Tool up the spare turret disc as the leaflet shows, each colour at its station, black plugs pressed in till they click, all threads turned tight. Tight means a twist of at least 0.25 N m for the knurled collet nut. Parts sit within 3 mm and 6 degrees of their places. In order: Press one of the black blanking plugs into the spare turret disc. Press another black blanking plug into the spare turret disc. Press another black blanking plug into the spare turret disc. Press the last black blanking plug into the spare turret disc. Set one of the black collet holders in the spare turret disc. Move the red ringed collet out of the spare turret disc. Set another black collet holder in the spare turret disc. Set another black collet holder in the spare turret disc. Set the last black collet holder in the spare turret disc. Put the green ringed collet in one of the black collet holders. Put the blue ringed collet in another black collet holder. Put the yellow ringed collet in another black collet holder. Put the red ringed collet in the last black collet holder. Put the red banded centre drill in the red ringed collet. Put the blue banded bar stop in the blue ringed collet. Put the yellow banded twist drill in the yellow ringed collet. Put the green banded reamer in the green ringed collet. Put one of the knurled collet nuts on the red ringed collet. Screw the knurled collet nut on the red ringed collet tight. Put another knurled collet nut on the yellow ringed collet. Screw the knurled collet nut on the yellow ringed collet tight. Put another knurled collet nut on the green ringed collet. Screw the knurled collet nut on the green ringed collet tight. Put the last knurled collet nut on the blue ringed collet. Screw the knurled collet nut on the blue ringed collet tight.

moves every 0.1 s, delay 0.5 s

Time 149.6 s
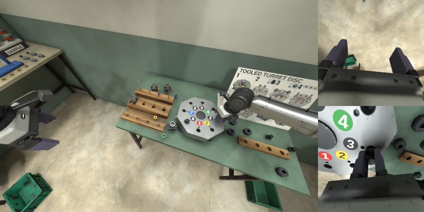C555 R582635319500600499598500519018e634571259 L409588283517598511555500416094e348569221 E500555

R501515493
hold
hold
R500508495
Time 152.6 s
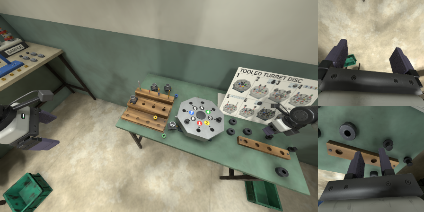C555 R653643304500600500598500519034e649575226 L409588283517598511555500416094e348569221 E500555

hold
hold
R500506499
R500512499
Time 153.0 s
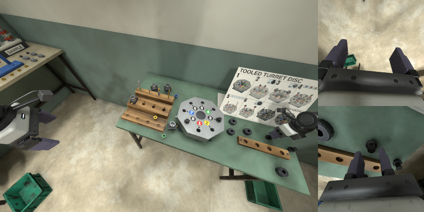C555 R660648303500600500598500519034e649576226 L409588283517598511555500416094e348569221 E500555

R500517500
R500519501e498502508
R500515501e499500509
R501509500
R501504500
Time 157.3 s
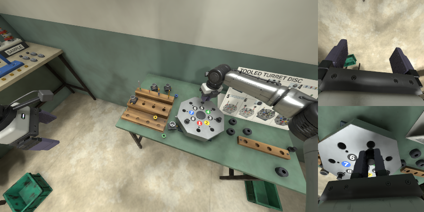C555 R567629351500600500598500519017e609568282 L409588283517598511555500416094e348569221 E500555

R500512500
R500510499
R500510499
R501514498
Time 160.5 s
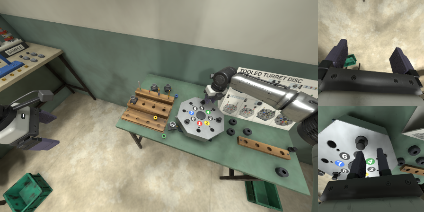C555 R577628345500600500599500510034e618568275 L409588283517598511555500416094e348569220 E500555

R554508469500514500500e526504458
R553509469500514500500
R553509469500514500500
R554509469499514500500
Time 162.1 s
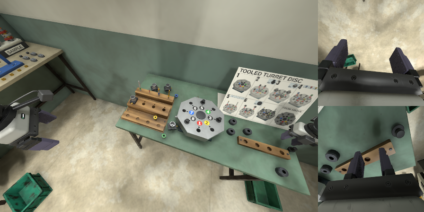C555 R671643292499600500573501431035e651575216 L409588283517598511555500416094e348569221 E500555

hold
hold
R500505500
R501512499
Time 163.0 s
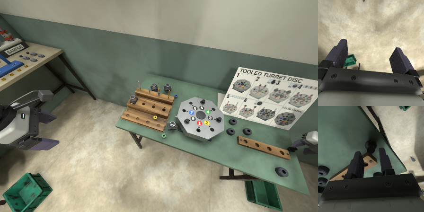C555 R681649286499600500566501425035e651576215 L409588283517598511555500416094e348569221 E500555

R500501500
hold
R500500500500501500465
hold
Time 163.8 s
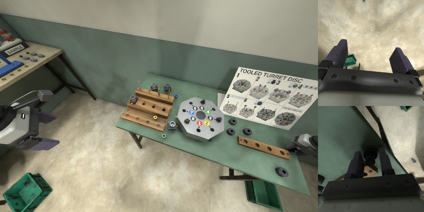C555 R682657286499600500566500425035e650577218 L409588283517598511555500416094e348569221 E500555

hold
hold
hold
hold
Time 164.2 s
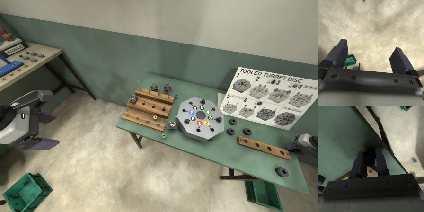C555 R682657286499600500565500424018e650577218 L409588283517598511555500416094e348569221 E500555

R498493500
R495484500500499501500
R487474505500497501500
R477467511500495500500
R465470518500494500500
R456478523499492500500
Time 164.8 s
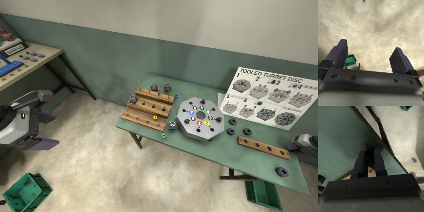C555 R681656286499600500565500424017e650577218 L409588283517598511555500416094e348569221 E500555

R450485525499491500500
R448490526500491500500
R448493525500491500500
R448493525500491500500
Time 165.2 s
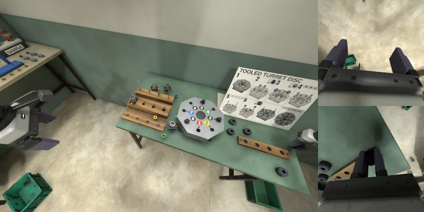C555 R672643290499600500570501429017e651575214 L409588283517598511555500416094e348569221 E500555

R448493526500492501500e494497528
R448493526500492501500e493496532
R448493526500491500500e491496532
R447493526500491500500e488498534
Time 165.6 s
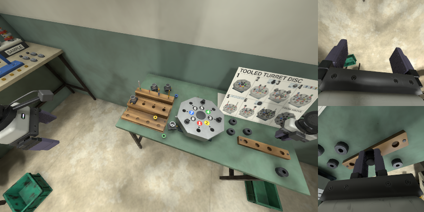C555 R649638301500600499579500439017e650575221 L409588283517598511555500416094e348569221 E500555

R447493526500491500500e486497536
R448493526500491500500e483497537
R448493526500491500500e481498538
R448493525500492501500e477497539
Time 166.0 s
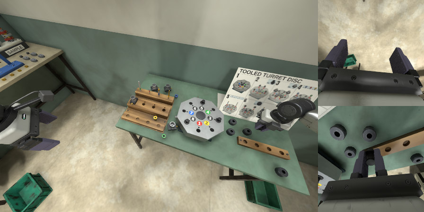C555 R626636312500600499587500450017e646574234 L409589283517598511555500416094e348570221 E500555

R448493525500492501500e475496538
R448493526501491500500e472497538
R448493526501491500500e468497539
R448493526500491500500
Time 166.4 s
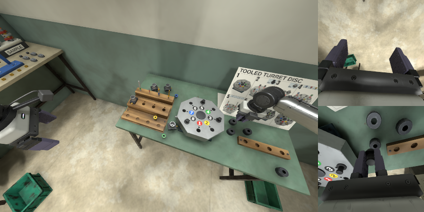C555 R603632323500600499593500462017e639572251 L409588283517598511555500416094e348569221 E500555

R448493526500491500500
R448493525500491500500
R451496524501492500500
R455500522501493500500e461501526
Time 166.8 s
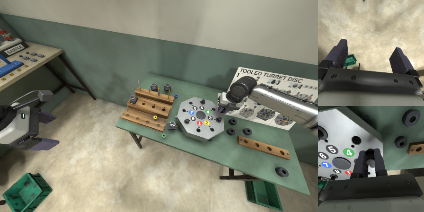C555 R580629334500600499597500474017e626571268 L409588283517598511555500416094e348569221 E500555

R468504516500494500500e470500518
R481506509
R493505504
hold
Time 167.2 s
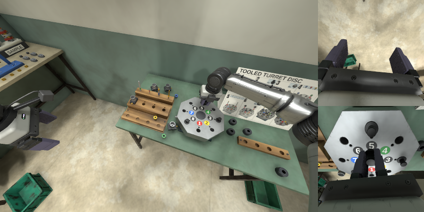C555 R558627345500600499599500487017e609571282 L409589283517598511555500416094e348569221 E500555

hold
R500500500
R500501500500499500509
R500505499
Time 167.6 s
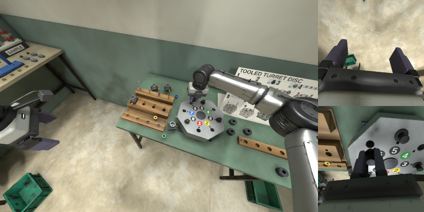C555 R548629349500600499600500493017e600572287 L409588283517598511555500416094e348569221 E500555

R500509499499501500500
R500512500
R500512501499500500500
R501511500
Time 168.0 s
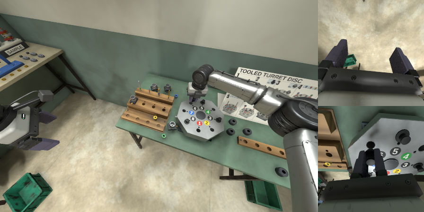C555 R548629350500600499600500493017e600572287 L409588283517598511555500416094e348569221 E500555

R501510499
R501510499
R501513498
R501517496
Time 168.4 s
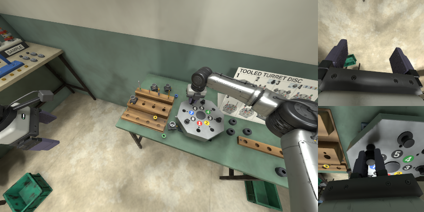C555 R548633350500600498600500492018e599574288 L409588283517598511555500416094e348569221 E500555

R501519495
R501521494
R501523493
hold
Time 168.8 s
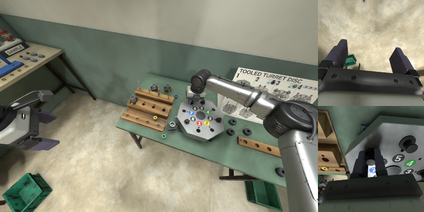C555 R548636350500600498600500493018e599576288 L409589283517598511555500416094e348569220 E500555

hold
R501510496
R500503498498500500510
R500501498498500500509
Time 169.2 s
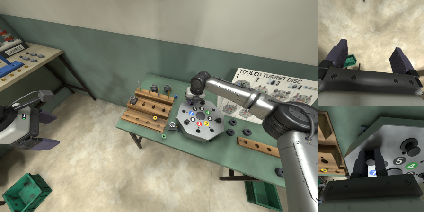C555 R548638350499600499600500493018e599578287 L409589283517598511555500416094e348569220 E500555

hold
hold
R500500499
R499493499500500500500e501491499
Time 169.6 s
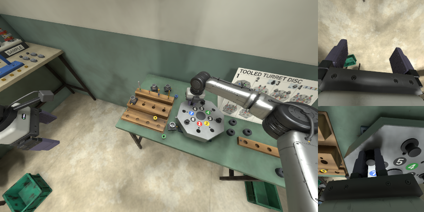C555 R548638350500600499600500493018e599577287 L409589282517598511555500416094e348569220 E500555

R498484497501499501500 Le500500500
R491476491501496501500
R483476480500491500521
R471482469500486500500e503486498
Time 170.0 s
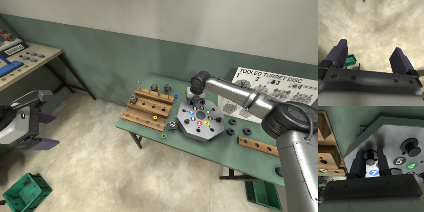C555 R548638350500600498600500493027e599577288 L409588283517598511555500416094e348569221 E500555

R463495459500483499500
R459501455500481500500
R459505454500480500500
R461511458500481500500
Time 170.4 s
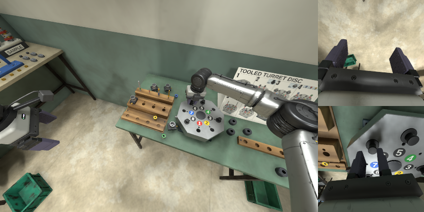C555 R544629345499600499600501499027e601572287 L409588283517598511555500416094e348569221 E500555

R467517464500484500500e485507508
R478518475500489500500e487506506
R489515487500494500500
R496509495
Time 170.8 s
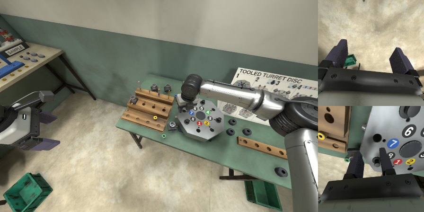C555 R530626326500600500596500526046e601568287 L412586283517598511554500416094e350566221 E500555

hold
hold
hold
R500507500
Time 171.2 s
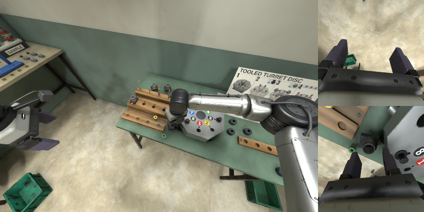C555 R518635315501600500590499544048e594573290 L409588283517598511555500416094e348569221 E500555

R500514500
R499520500
R499522500
R500518500
R500511500
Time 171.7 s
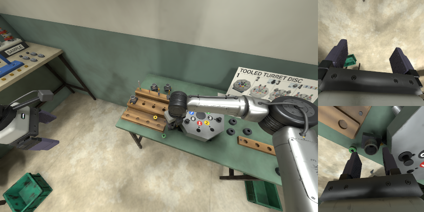C555 R517636315500600500590500544048e594575290 L409588283517598511555500416094e348569221 E500555

hold
R500501500
R500500500500500500460
R500500500500500500460
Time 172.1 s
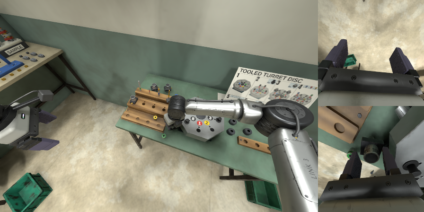C555 R517645315500600500590500544048e593580290 L409588283517598511555500416094e348569221 E500555

R500500500500500500460
hold
hold
R500500500500500500462
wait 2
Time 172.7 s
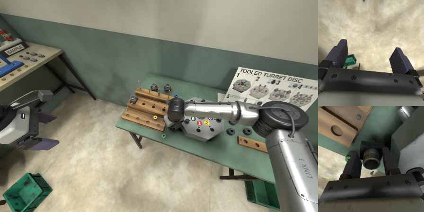C555 R517646315500600500590500544048e592580290 L409588283517598511555500416094e348569221 E500555

hold
hold
hold
hold
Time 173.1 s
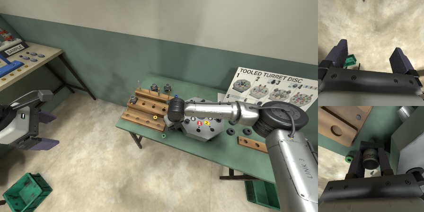C555 R517646315500600500590500544032e592580290 L409588283517598511555500416094e348569221 E500555

R498493499
R496483497
R494466497500503500500e498478502
R494453497500508500500
R503447495500515500500
R516451493500522500500
R533462492500527500500
R546475493500529500500
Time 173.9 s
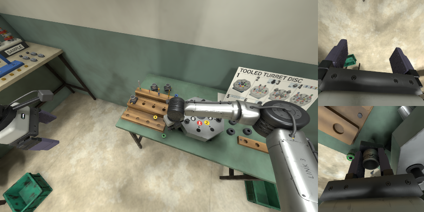C555 R516642313500600500590500543032e592576291 L409588282517598511555500416094e348569221 E500555

R555487493500530500500e547491470
R558495493500530500500e547495466
R559499494500530500500
R558502494500529500500
